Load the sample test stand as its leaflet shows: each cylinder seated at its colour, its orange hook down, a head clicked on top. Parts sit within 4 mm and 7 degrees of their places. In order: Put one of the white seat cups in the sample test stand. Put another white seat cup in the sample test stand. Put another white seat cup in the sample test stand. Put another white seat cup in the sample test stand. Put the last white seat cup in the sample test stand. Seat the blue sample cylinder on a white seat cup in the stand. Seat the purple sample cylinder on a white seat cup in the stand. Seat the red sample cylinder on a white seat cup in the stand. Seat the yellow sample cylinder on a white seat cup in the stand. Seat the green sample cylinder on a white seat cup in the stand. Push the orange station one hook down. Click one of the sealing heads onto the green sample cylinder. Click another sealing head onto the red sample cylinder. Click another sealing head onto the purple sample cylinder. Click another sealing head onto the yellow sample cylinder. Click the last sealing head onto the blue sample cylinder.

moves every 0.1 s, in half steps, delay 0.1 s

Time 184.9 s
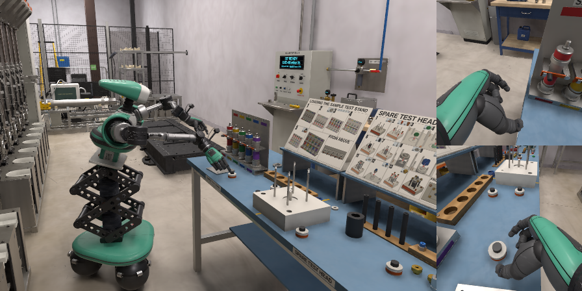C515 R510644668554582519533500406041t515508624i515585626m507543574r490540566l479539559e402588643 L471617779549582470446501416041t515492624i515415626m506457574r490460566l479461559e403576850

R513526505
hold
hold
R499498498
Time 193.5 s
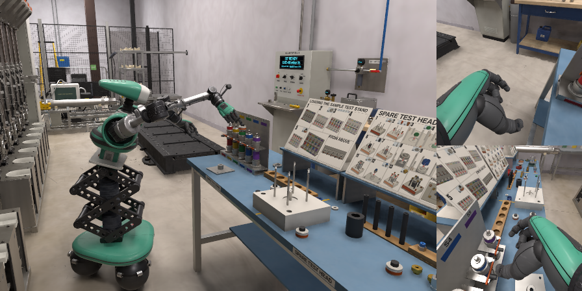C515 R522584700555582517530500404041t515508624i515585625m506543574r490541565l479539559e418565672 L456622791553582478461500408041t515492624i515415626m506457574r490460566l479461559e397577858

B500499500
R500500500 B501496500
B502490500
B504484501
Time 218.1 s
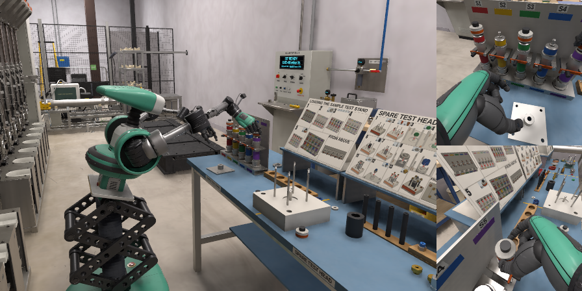C515 R546596691548582532555500417029t512516624i514576625m506545563r490542556l478541551e471568622 L487611709549582470448499414041t515492624i515415626m506457574r490460566l478461560e389579761

R474454488t502490500i501510500m500500506r500499504l501497503
R452440472500498500500t502493500m500500506r501497504l500498505
R435444450500494500500m500500506r500499505
R450462420500480500500m500499505r500499505l500500502
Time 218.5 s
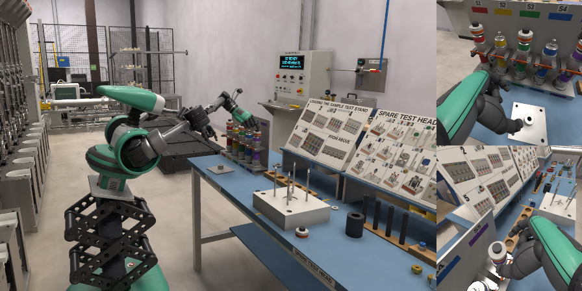C515 R538586686548582533557500418041t514508624i515585625m506544570r490540561l478539556e471561613 L487611709549582470448499414041t515492624i515415626m506457574r490460566l478461560e389579761

R474480395498468501500r500500504l501500502 L499500498
R499496382498462501500m500500502
R505502381501460502500r500500502l501500502
R508502384501458502500r500500501
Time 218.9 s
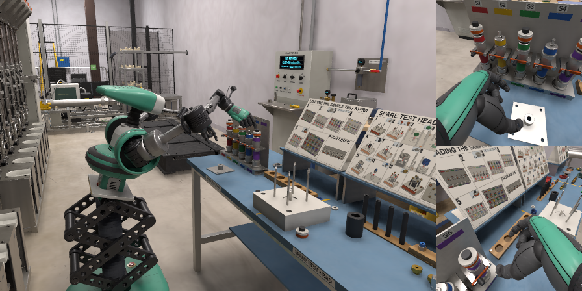C515 R535584665539582543575500433041t515508624i515585625m506544574r490540565l479539558e474561581 L487611709549582470448499414041t515492624i515415626m506457574r490460566l478461560e389579761

R508500384498458501500l500500502e473542354
R508500384498460501500e462550365
R508502384498460501500e456554381
R509502386500460500500
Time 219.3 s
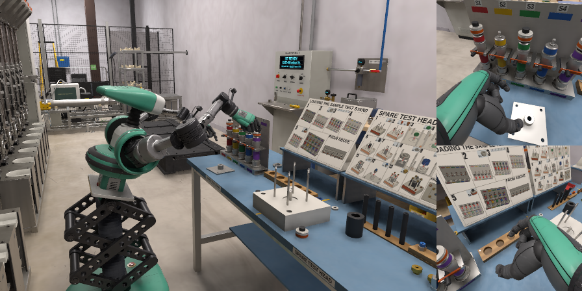C515 R536584642525582552590500457041t515508624i515585625m506544574r490540566l479539560e467571554 L487611709549582470448499414041t515492624i515415626m506457574r490460566l478461560e389579761

R507502391500462500500
R506502412500468500500
R506500436500476500500
R504500465
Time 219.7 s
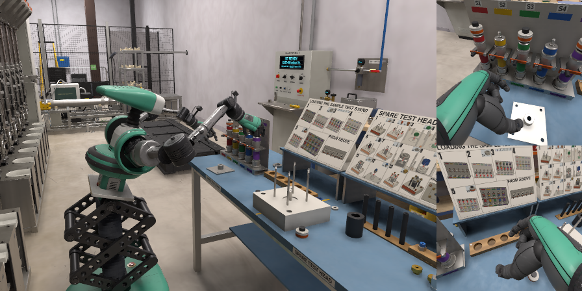C515 R537585624512582556598500479041t515508624i515585625m506544574r490540566l479539560e459581540 L487611709549582470448499414041t515492624i515415626m506457574r490460566l478461560e389579761

hold
hold
hold
hold
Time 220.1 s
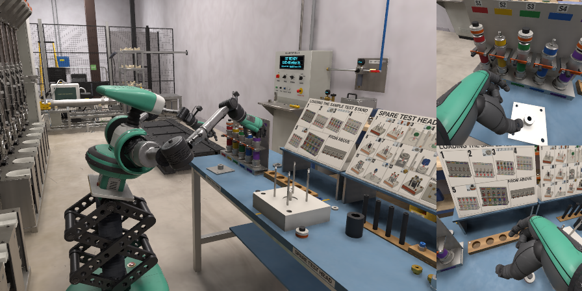C515 R537585623511582557598500480041t515508624i515585625m506544574r490540566l479539560e459582539 L487611709549582470448499414041t515492624i515415626m506457574r490460566l478461560e389579761

hold
B500494500
B500484500
B500472500
B500461500
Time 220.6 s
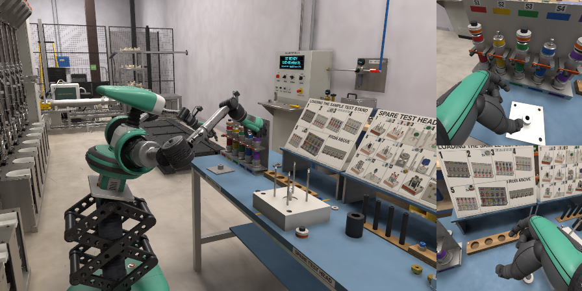C515 R539584619512582556598500480041t515508624i515585625m506544574r490540566l479539560e461582534 L489611704549582470448499414041t515492624i515415626m506457574r490460566l478461560e391579756

R503502492500498500500 B500451501
B500444501
B500439501
B500437500
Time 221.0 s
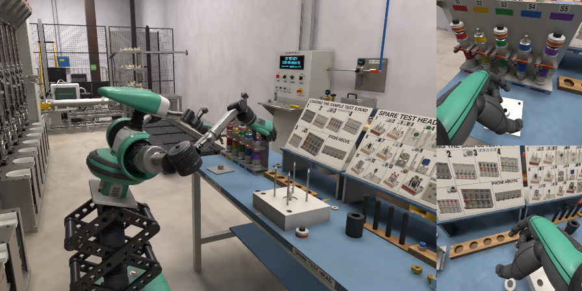C515 R549585596511582556598500481041t515508624i515585625m506544574r490540566l479539560e470582515 L499611681549582470449499414041t515492624i515415626m506457574r490460566l478461560e400579736

B500437500
B500440500
B500445501
B500452501
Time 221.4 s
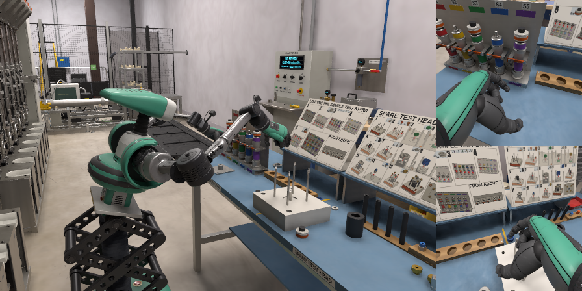C515 R558585576511582557598500481041t515508624i515585625m506544574r490540566l479539560e480582493 L507611662549582470449500414041t515492624i515415626m506457574r490460566l478461560e410579714

B499462500
B499473500
B500486500
hold
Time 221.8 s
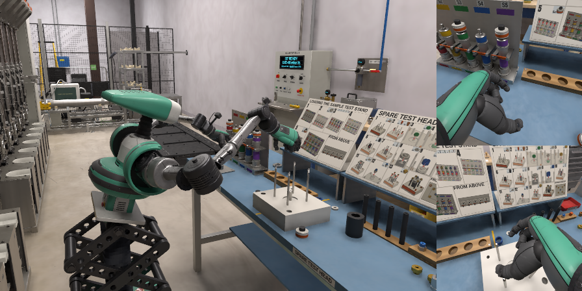C515 R563585565511582557598500481041t515508624i515585625m506544574r490540566l479539560e484582482 L512611651549582471449500414041t515492624i515415626m506457574r490460566l478461560e414579703

hold
hold
hold
hold
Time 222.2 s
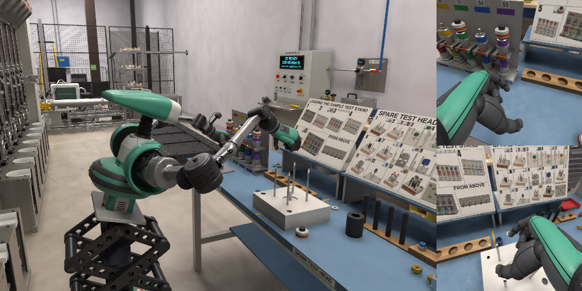C515 R563585566511582556598500481041t515508624i515585625m506544574r490540566l479539560e485582482 L512611652549582470449499414041t515492624i515415626m506457574r490460566l478461560e414579704

hold
hold
hold
hold
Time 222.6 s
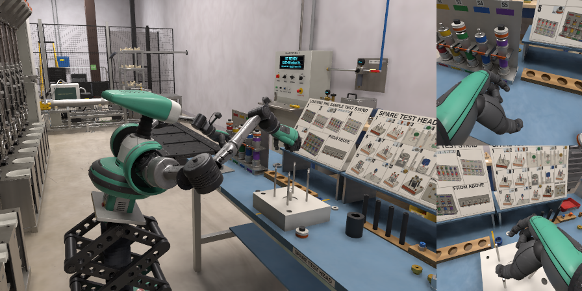C515 R563585566511582556598500481041t515508624i515585625m506544574r490540566l479539560e485582482 L512611652549582470449499414041t515492624i515415626m506457574r490460566l478461560e414579704

hold
R499506474 L505504478500498500500
R502514446 L511508451500496500500
R502524413 L517514422500494500500
R503530395 L522518404500492500500e588480446
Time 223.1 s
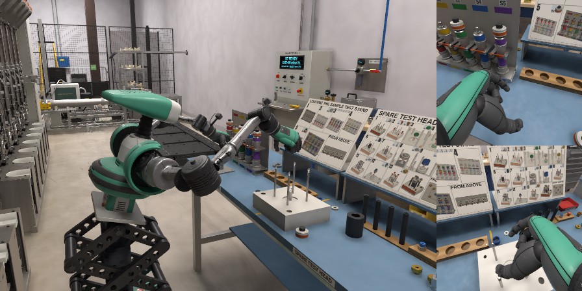C515 R563587559511582556598500481041t515508624i515585625m506544574r490540566l479539560e481586478 L513612646549582471450499413041t515492624i515415626m506457574r490460566l478461560e422577700

R503532386 L522524395500490500500e595482434
R503534386500502500500 L522528395502490499500e594488426
R503540386 L522538400500490500500e589502421
R503548391 L523542401500492500500e581504417
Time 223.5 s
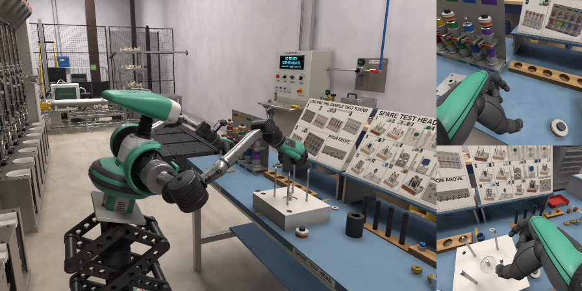C515 R563593537511582557598500481041t515508624i515585625m506544574r490540566l479539560e470595470 L518618626551582475456500410041t515492624i515415626m506457574r490460566l478461560e441575685

R502562400 L521550407500492500500e572512416
R502574409 L518552415500492500500e563518416
R502588422 L513548432500492500500
R502596433498502501500 L509536452
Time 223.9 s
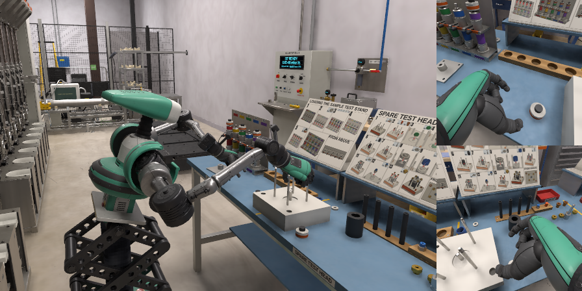C515 R564607518511582557598500481041t515508624i515585625m506544574r490540566l479539560e460603466 L522628608552582478461500408041t515492624i515415626m506457574r490460566l478461560e454578669

R503600444e461528492 L506518475499498498500
R501598449e466524494
R499580459e474522496
R499560470
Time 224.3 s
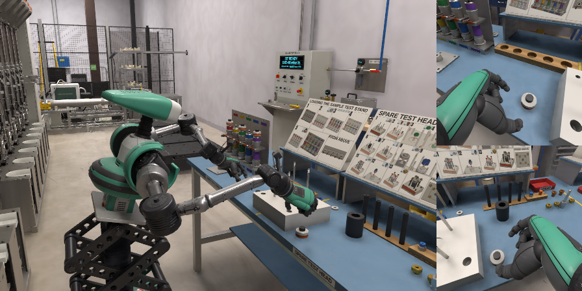C515 R564628505511582556598501480041t515508624i515585625m506544574r490540566l479539560e454607465 L524631603553582479463500407041t515492624i515415626m506457574r490460566l478461560e456580666

R501530484
R499512494
hold
hold
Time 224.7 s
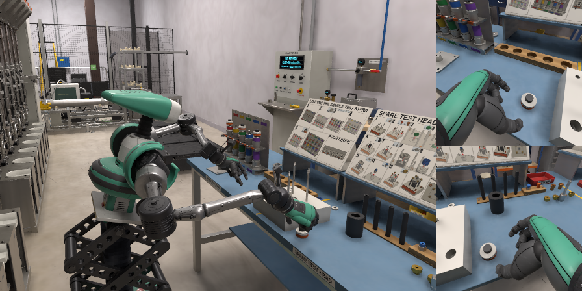C515 R564632503511582556598500480041t515508624i515585625m506544574r490540566l479539560e453608465 L524631603553582479463500407041t515492624i515415626m506457574r490460566l478461560e456580666

hold
R504510514 L513510500
R510522526 L529522502
R515536542 L547536502
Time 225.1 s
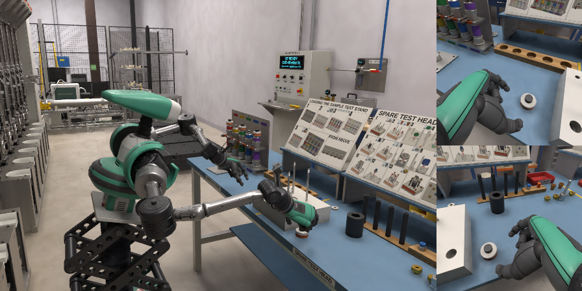C515 R565634505511582556598500480041t515508624i515585625m506544574r490540566l479539560e454607465 L526633603553582479463500407041t515492624i515415626m506457574r490460566l478461560e457581665

R517542547 L558544502
R515546546 L555548499
R510542537 L542546496500500500500e514548483
R505536526 L527540496
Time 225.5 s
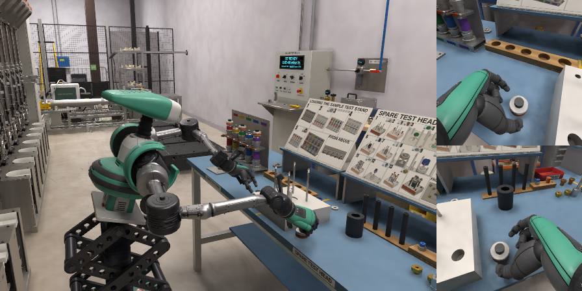C515 R568643514511582556598501480041t515508624i515585625m506544574r490540566l479539560e458605466 L537642603553582479463500407041t515492624i515415626m506457574r490460566l478461560e460588661

R504528518 L517532494
R502516508 L510516498
hold
hold
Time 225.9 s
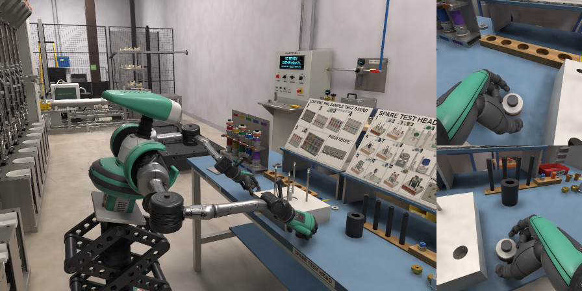C515 R569647516511582556598500480041t515508624i515585625m506544574r490540566l479539560e459605466 L539647603553582479463500407041t515492624i515415626m506457574r490460566l478461560e461592660

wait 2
Rt501504500i500495500 Lt500496500i500504500
hold
Rt500504500i500495500 Lt500496500i500504500
Rt500504500i500495500 Lt500496500i500505500
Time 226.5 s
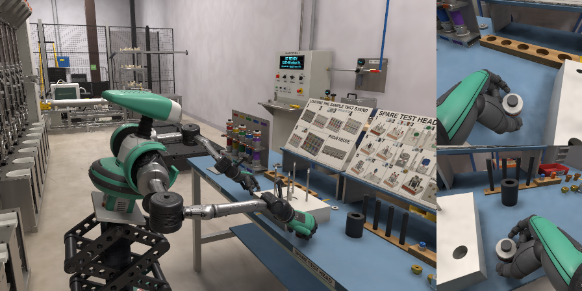C515 R569647516511582556598500480035t515511624i515580625m506544574r490540566l479539560e459605466 L539647603553582479463500407036t515488624i515419626m506457574r490460566l478461560e461592660

Ri500495500 Li500505500
Rt500503500i500495500 Lt500497500i500505500
Rt500504500i500495500 Lt500496500i500506500
Rt500504500i500495500 Lt500496500i500506500
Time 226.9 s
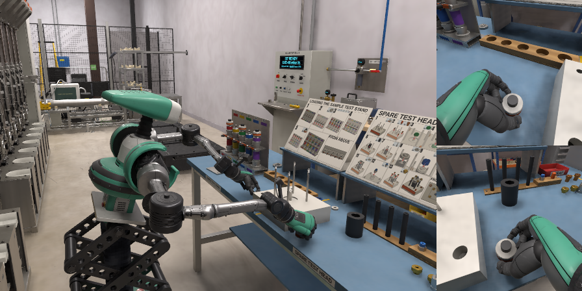C515 R569647516511582556598500480029t515515624i515574625m506544574r490540566l479539560e459605466 L539647603553582479463500407029t515484624i515425626m506457574r490460566l478461560e461592660

Rt500504500i500495500 Lt500496500i500506500
Rt500501500i500499500 Lt501500500i500502500
Rt500507499i500493499m500500499r500500499l500500499 Lt501494499i501507498m500500499r500500499l500500499
Rt501514498i501487497m500500497r500500497l501500497 Lt501487498i502514497m500500497r500500497l501500497
Rt501518497i502483496 Lt501482497i502517496
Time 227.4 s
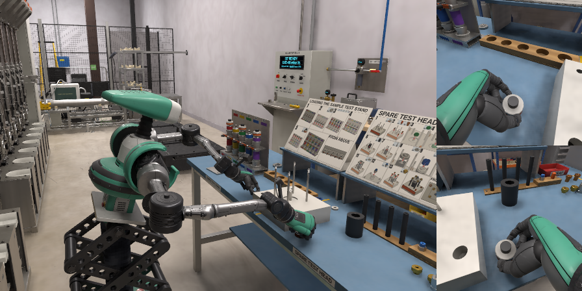C515 R569647516511582556598500480025t515518624i515572625m506544573r490540565l479539559e459605466 L539647603553582479463500407025t515483624i515429625m506457573r490460565l479461559e461592660

Rt501517497m500500497r500500497l501501497 Lm500500497r500500497l501499497
Rt501518496i502482495m500500497r500500497l501501497 Lt501481496i502517496m500500497r500500497l501499497
Rm500500497r500500497 Lm500500497
R498484501m500500497r500500497l500500498 L500484500m500500497r500500497l500500498
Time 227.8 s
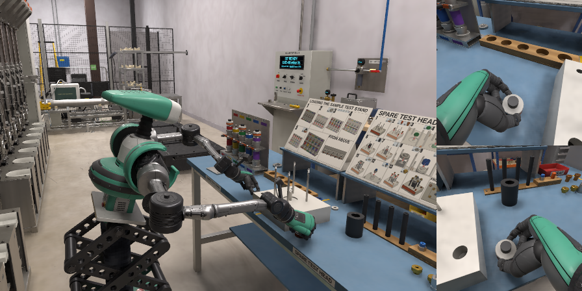C515 R569647516511582556598500480024t515518624i515571625m506544569r490540561l479540555e459605466 L539647603553582479463500407024t515481624i515429625m506457569r490460561l479460555e461592660

R498462501 L498460501
R498432501499504498500m500500497r500501497l500500498 L494434516500498500500m500500497r500499497l500500498
R498410501500510500500 L488420541500494500500e482460533
R496396502500516500500m500500497l500501498e503500501 L484416567500490500500t502483497m500500497r500499498l500499498e473456547
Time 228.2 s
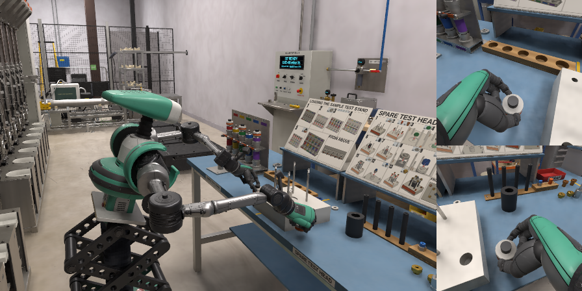C515 R569633516514582555597500475024t515518624i515571625m506544565r490541558l479540552e458604466 L538633608554582480465500406024t515481624i515429625m506457565r490459558l479460553e459587663

R496388502500520500500m500501498r499501499e510498502 L480420582500488500500e465456558
R496388502500524500500e515494504 L478432591500488500500e462468561
R497386503500526500500 L476436597500486500500m500499499r500499499l500499499e457474564
R496386506500526500500m500501499r500501499l500501499 L476442601500486500500e453478561
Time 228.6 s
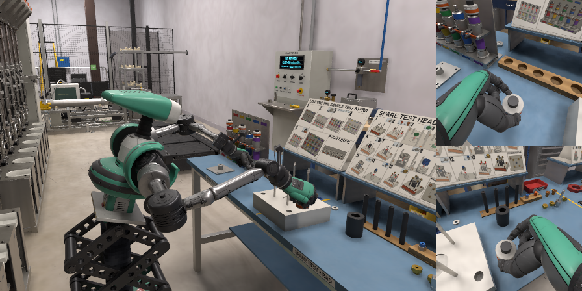C515 R568614516522582553592500462024t515518624i515571625m506545564r490541557l478541551e461603467 L534621624555582484473500404024t515481624i515429625m506456564r490459557l478459551e451580675

R497386512500526500500 L473450605501486502500e449482561
R500394529500528500500 L475458608500486500500m500499499r499498499e442484562
R504408556500532500500 L473464609500486500500
R509430582500532500500 L474468611500486500500
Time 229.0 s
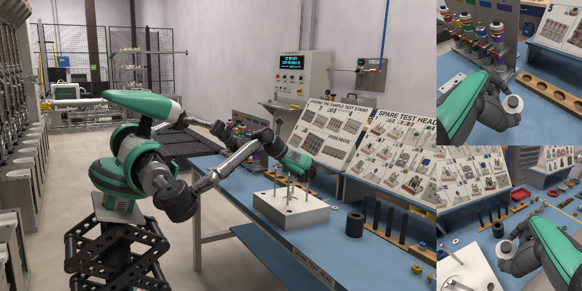C515 R569591523534582546581500441025t515518624i515571625m506546563r490542556l478542551e470595470 L528611648557582490483500401025t515481624i515429625m506455562r490457556l478458551e440577688

R512454602500530500500 L474468611501486502500
R513474611500528500500 L474468611501486502500e440494543
R512486613500526500500 L474468611500486500500e437494540
R512492613500526500500e563438575 L474466611502488499500e437498536
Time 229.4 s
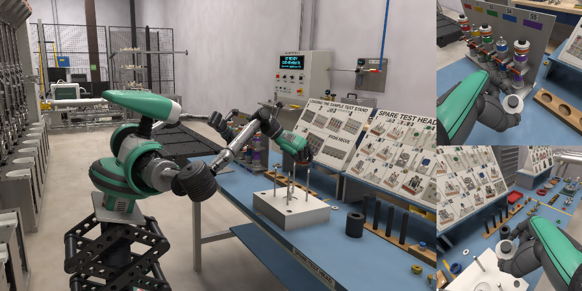C515 R572586542541582540570499428025t515518624i515571625m506546563r490542556l478542551e484583482 L523606668557582494491499400025t515481624i515429625m506455562r490457556l478458551e428577697

R512492611500526500500 L474468611502488499500e442502531
R510492599500522500500 L472466612500486500500e445504525
R508496575500516500500 L471468610500486500500e449506523
R506498546502510499500 L473470609500486500500e454506519
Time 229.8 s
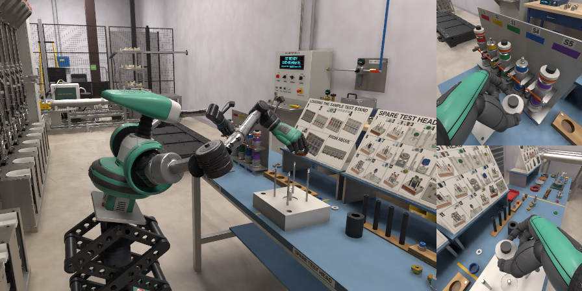C515 R574585561547582533558499419025t515518624i515571625m506546563r490542556l478542551e494573497 L518600690557582499500499400025t515481624i515429625m506455562r490457556l478458551e416578703

R503496521 L475466608502486499500e458502515
L472466607500486500500e463498510
R497498499500500500500 L472466607500486500500
L473470609500486500500
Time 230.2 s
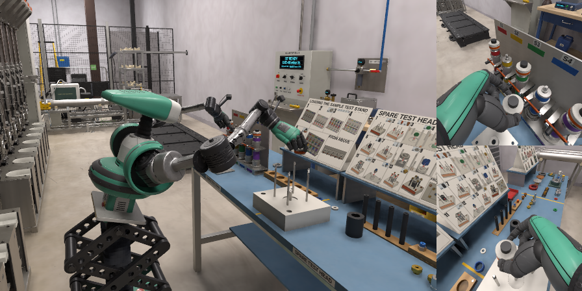C515 R575585564548582532556500417025t515518624i515571625m506546563r490542556l478542551e495572500 L512594712557582505509499400025t515481624i515429625m506455562r490457556l478458551e408578705

L474468611502486499500
L473468609502486499500
R499498498 L472468607500486500500e489494501
Rt500518497r500501500 L477472594500488500500e493492499
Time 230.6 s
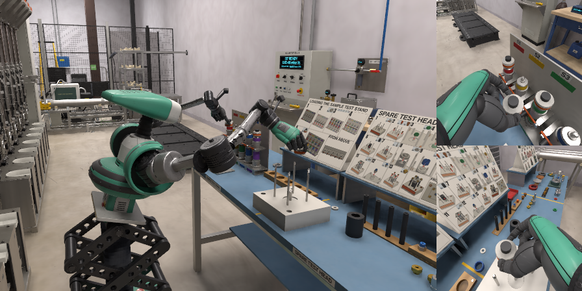C515 R575585564548582532556499417025t515518624i515571625m506546563r490542556l478542551e495572500 L507588735556582510519499402025t515481624i515429625m506455562r490457556l478458551e405578706

L481476575502492499500e497494499
L489486547502494499500e497498499
hold
L500496504
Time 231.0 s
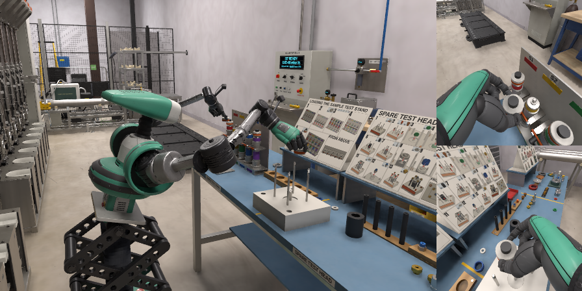C515 R575585564548582532556499417025t514518624i515571625m506546563r490543556l478542551e495572500 L504584746556582513523500403025t515481624i515429625m506455562r490457556l478458551e405577706

hold
hold
L523506507t502479495i502521494
L548512518t503471492i504528490m500500501
L572522527t503470492i504529490
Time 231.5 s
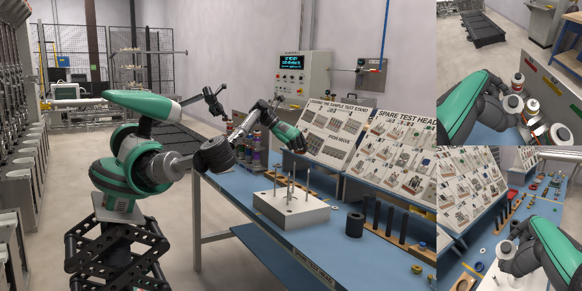C515 R574585564548582532556499417025t514518624i515571625m506546563r490543556l478542551e495572500 L507585747556582513523500403024t515481624i515429625m506455562r490457556l478458551e409577705

L573526530t503469491i504530489
L554530521
L525528511
L506528504
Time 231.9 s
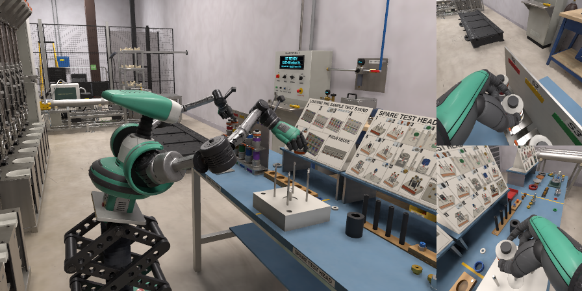C515 R575585564548582532556499417025t514518624i515571625m506546563r490543556l478542551e495572500 L519590752555582513523500403024t515481624i514429625m506455563r490457556l478458551e419578701

L498526501
L500528500
L500530500
Rt502519496i503483496 L501526502e495500503
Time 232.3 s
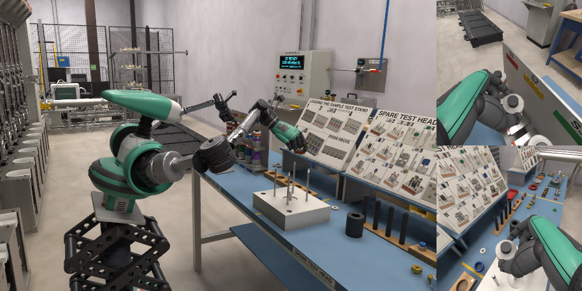C515 R574584564548582532556499417025t514518624i515571625m506546563r490543556l478542551e495572500 L520594752556581514523501403024t518481624i514429625m506455563r490457556l478458551e418580702

L501520502t498469491i505530490m500500499e498498501
L502506504
L501500502
L501492502t496469491
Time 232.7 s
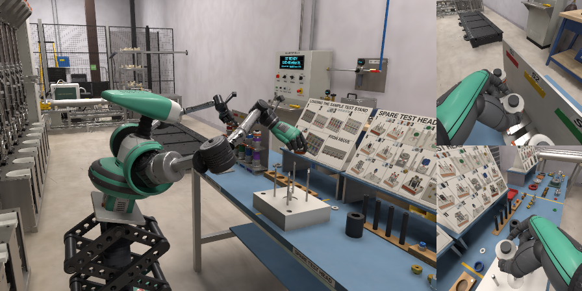C515 R574585564548582532556500417025t514518624i516571625m506546563r490543556l478542551e495572500 L519595752556582514523501403024t519481624i514429625m506455562r490457556l478458551e418579702

L500488500
hold
L499492498
Lt504470491
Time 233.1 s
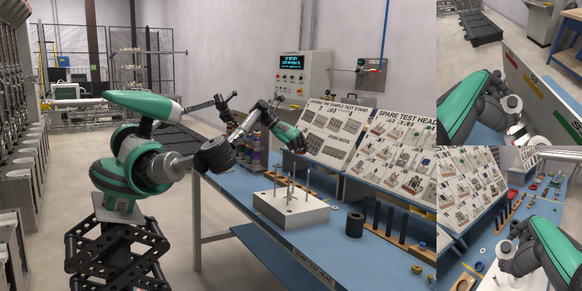C515 R575585564548582532556499417025t514518624i516571625m506546563r490543556l478542551e495572500 L520594752556582513523500403023t512480624i514429625m506455562r490457556l478458551e419579702

hold
Rt503518497
L497496499t503485497i503517496
L497500499t499500500i500501500
